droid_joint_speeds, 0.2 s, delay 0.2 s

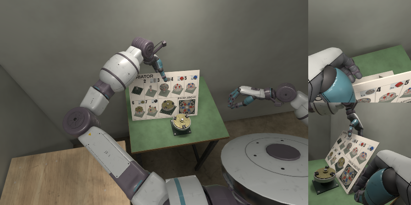R joints 51 76 -22 126 108 -45 -3, 564 -222 185, -8 50 -86, 75 60 28, 0, tips 20 51 152, 30 65 155, 5 64 154. L joints 116 45 -76 90 95 -82 60, 778 132 244, -44 -42 -79, -87 -2 49, 64, tips 21 -15 154, 30 -100 155, 6 -101 155. Torso joints 429. Base. Camera 45 285 1029, 58 -8 -81, -13 -99 0

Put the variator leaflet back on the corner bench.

[0.00, 0.00, 0.00, 0.00, 0.00, 0.00, 0.00, 1.00, 0.000, 0.000, 0.000, 0.000, 0.000, 0.000, 0.000, 0.000, 0.000, 0.01, -0.01, 0.01, -0.03, 0.01, -0.02, -0.01, 0.41, 0.000, 0.000, 0.000, 0.000, 0.000, 0.000, 0.000, 0.000, 0.000, 0.000, 0.000, 0.000, 0.00]
